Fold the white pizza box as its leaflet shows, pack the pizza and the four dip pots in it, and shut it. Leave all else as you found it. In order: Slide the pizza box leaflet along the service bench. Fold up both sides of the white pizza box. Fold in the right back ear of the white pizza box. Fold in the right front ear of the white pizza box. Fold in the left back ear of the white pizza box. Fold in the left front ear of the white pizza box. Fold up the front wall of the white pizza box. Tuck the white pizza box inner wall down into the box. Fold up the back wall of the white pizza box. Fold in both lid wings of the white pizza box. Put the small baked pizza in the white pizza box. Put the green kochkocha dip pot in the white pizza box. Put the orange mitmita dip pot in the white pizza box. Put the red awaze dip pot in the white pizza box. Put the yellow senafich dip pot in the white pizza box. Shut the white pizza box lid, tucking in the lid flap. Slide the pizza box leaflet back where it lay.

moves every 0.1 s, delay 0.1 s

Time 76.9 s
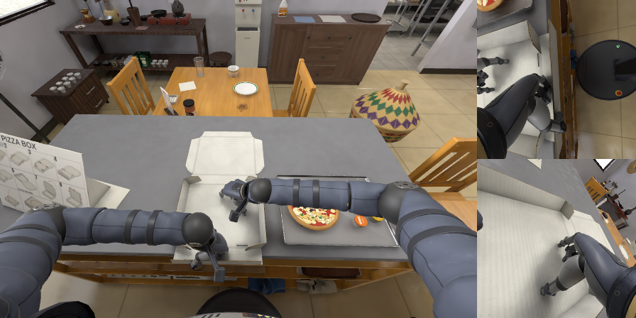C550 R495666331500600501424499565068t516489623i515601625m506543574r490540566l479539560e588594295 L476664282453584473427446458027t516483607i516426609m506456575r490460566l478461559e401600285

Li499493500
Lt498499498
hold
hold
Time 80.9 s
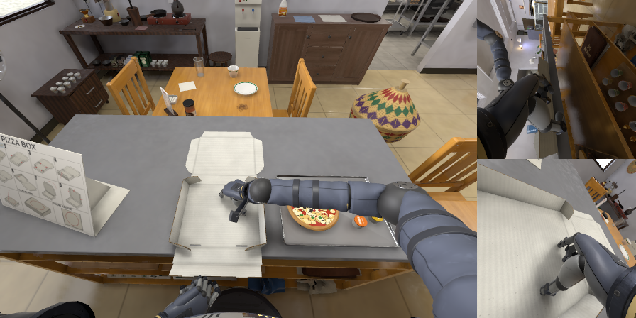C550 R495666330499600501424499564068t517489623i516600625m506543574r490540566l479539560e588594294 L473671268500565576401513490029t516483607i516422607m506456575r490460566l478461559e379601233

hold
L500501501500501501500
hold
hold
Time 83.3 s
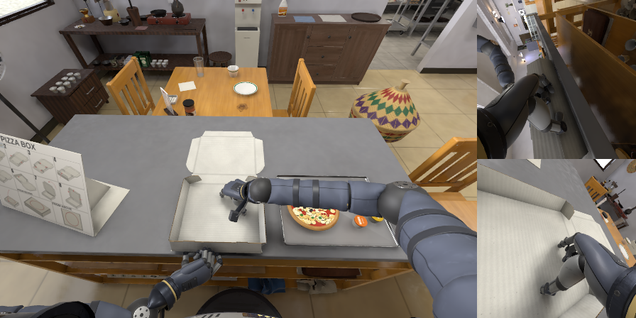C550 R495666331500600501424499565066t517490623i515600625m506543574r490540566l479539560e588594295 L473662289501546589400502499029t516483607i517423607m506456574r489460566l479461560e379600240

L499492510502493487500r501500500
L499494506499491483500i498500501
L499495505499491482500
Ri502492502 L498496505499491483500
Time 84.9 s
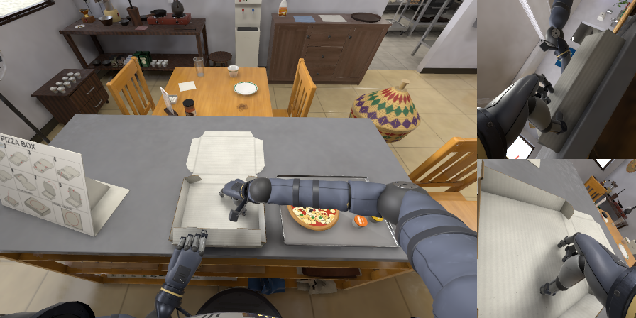C550 R495666331500600501424499565066t517490623i515600625m506543574r490540566l479539560e588594295 L469655295501551586455577455030t517483607i516421608m506456574r490460566l479461560e386610234

L495500505498490485500t499500500
L497500504498493489500i499501499
Li499501500
L499501503
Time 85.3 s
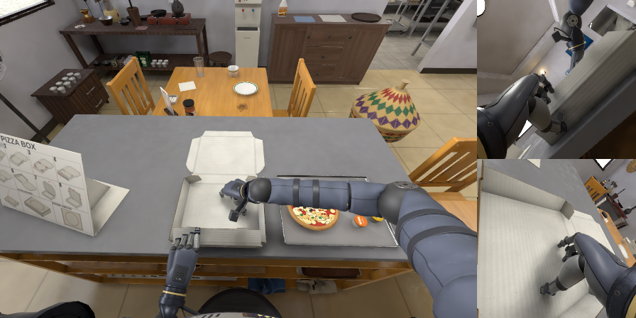C550 R495666331500600501424499565066t517490623i515600625m506543574r490540566l479539560e588594295 L467655296501553585476582449029t516484607i516422607m506456574r490460566l479461560e390613232

hold
hold
L498502504493503497500i499502500
L497503505486505494500t500497500i500503500l500500499
L496504505483506494500t500495499i500504499m500500499r500500498l500499498
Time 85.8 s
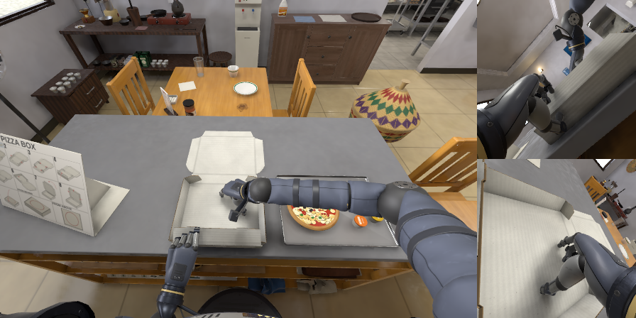C550 R495666331500600501424499565066t517490623i515600625m506543574r490540566l479539560e588594295 L467655296505559581477579443029t516484607i516423607m506456574r490460566l479461560e388611232

L496505504483506494500m500500498
L496505505482505495500t500496499i501504499r500500498l500499498
L497505505482504498500i500503500m500500498r500499498
L498506504482502501500
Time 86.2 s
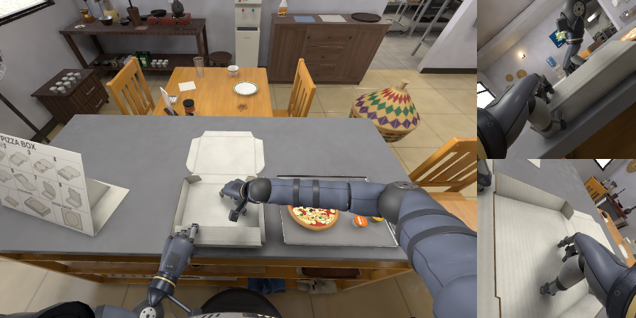C550 R495666331500600501424499565066t517490623i515600625m506543574r490540566l479539560e588594295 L466657297516577562478564427024t517479606i517425606m506456572r490460564l479460558e381604235

L499507504481501504500t500498500i500503501e495493513
L500507504480500506500e498496516
L500508503480500506500
L500509502480501506500t500498500i500504501m500500499l501500499
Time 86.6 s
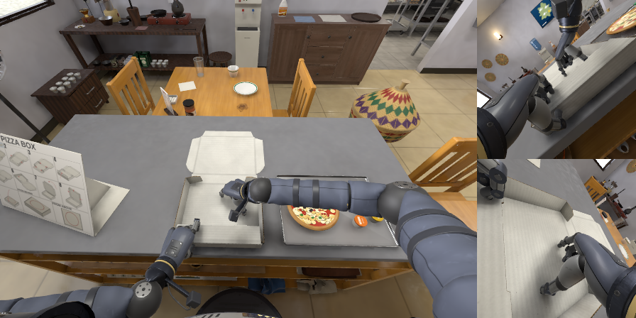C550 R495666331500600501424499565066t517490623i515600625m506543574r490540566l479539560e588594295 L466659297512591540475541412022t517478606i517426605m506456571r490459563l478460557e379601240

L501510501480501506500
L501510501480501506500t500498500i500504501r499500499
L501511500480501506500t500497499i500505501m500500499l500500499
L501514499479501507500t500496499m500500498r500500498l500500498
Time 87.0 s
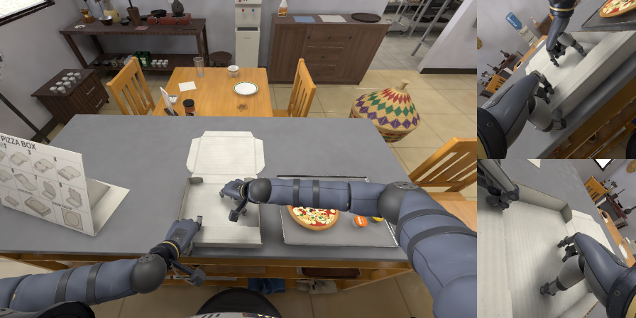C550 R495666331500600501424499565066t517490623i515600625m506543574r490540566l479539560e588594295 L466660298505599514473515405021t517478606i517427603m506456570r490459562l479460557e379600248

L501515497480501507500t500494498i500504504m500500497r500499498
L501515496486501505500r500499498l500499498
L500516495t500492498i500504506m500500497r500499498l500499498
L500516494494502502500t500491497r500499497l500499498
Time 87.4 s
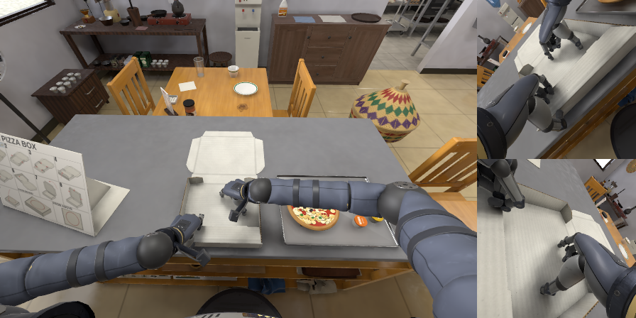C550 R495666331500600501424499565066t517490623i515600625m506543574r490540566l479539560e588594295 L466660298500600496474496404021t518479607i518430600m506456567r490458560l478459554e382601255

Lt499492497i499503506m500500497l500499498
Lt499493497i499502506m500499498r500499498l500499498
Lm500499498r500499498
Lt499494498
hold
Li499501507
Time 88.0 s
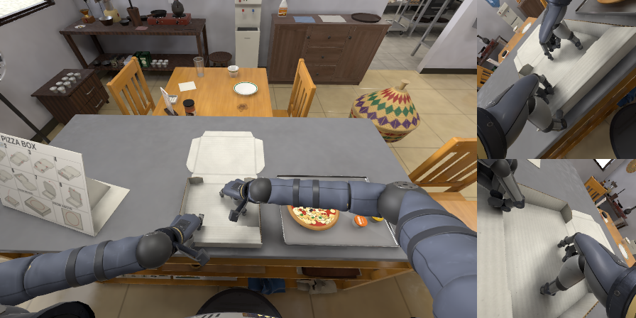C550 R495666331500600501424499565066t517490623i515600625m506543574r490540566l479539560e588594295 L466660298500600496473496404022t518479608i518430600m506455563r490457556l478458551e382600255

hold
hold
Lt499495498
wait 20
L500515494502501501500e500502496
L500512494509501499500
L499510494512502497500
L499508495513502497500t500497499
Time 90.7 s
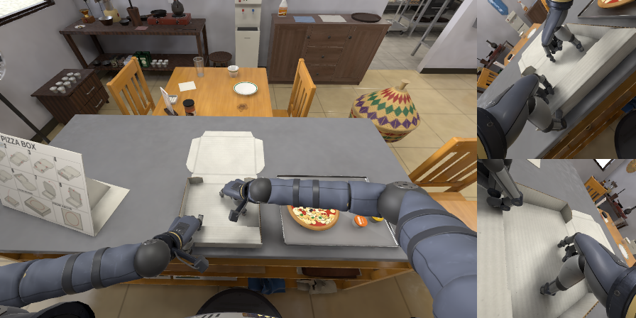C550 R495666331500600501424499565066t517490623i515600625m506543574r490540566l479539560e588594295 L466660298502600506474506404021t517478607i518429602m506455563r490457556l478458551e380600252

L499507496514501497500t500497499
L499505497515501496500r500500501
L499503498516501496500i500503501m500500501r500501501l501501501
L499501499516501496500t499499500m500500502r500501502
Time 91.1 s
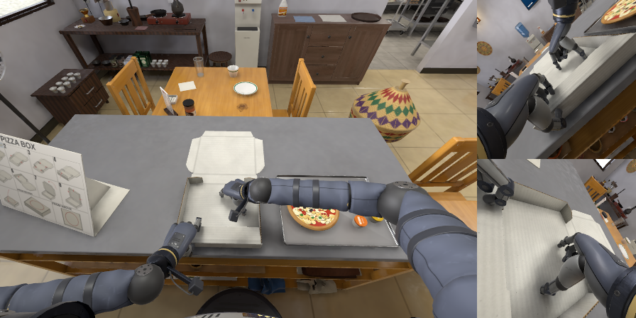C550 R495666331499600501424499565066t517490623i516600625m506543574r490540566l479539560e588594295 L466660297509595529474530408021t517477606i517427606m506455563r490457556l478458551e379600243

L499500500516501496500i500501500m500501503r500501502l501501502
L499500500517501495500t499500500m500501504r500501503l500501503
L499500500517501495500i500500501m500501504r500501503l500501503
L499500501516501496500m500500504r500501503l500501503
